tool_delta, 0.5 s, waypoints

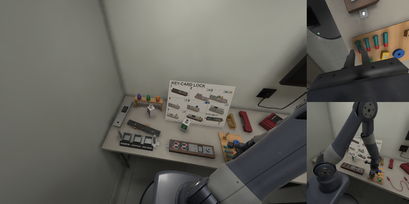R 469 722 205, 0 100 0, 16 0 99, 21. Base. Camera 768, 0 73 68, 100 0 0

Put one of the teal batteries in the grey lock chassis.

R501505521500499499500 B500500500
